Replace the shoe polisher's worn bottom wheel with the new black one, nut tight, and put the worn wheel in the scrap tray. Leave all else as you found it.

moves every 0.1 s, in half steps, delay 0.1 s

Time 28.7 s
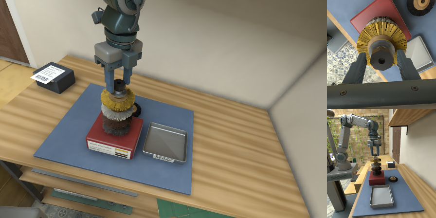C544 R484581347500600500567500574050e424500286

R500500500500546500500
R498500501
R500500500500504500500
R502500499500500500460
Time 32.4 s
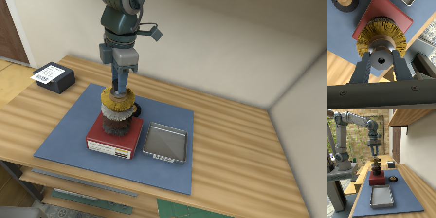C544 R485581346500600501553500415035e435498277

hold
hold
hold
R500502500498510501500
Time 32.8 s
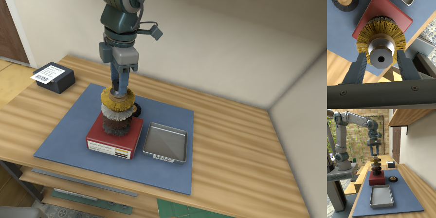C544 R485580346500600500553500415050e435498277

R500500500497550499500
R500500500499590498500
R498502501500610500500
R500502500500614500500
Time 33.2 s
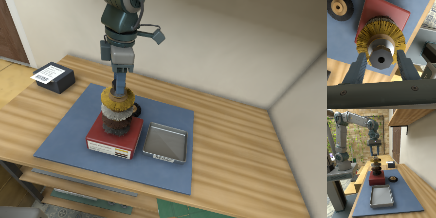C544 R485580346500600499521499402050e434498278

R500500500500614500500
R500500500499612498500
R499500498499612498500
R500500500500614500500
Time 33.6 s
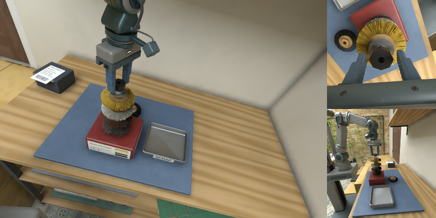C544 R484580346500600500442500418050e433498279

R500500500500614500500
R500500500500612500500
R498502501498612501500
R500502500498614501500
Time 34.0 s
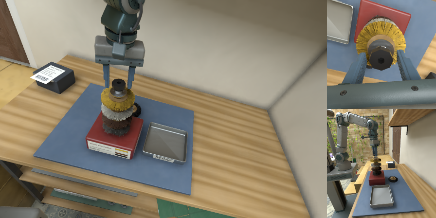C544 R484581346500600500401500487050e431498280

R502500499499614498500
R500500500499612498500
R500500500500612500500e486502511
R500500500500614500500
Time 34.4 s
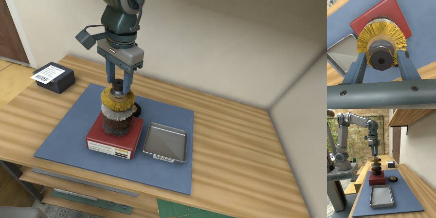C544 R484581346500600500423500564050e430499281

R500500500500614500500
R500500500499608498500
R500500500499586498500
R500500500500560500500
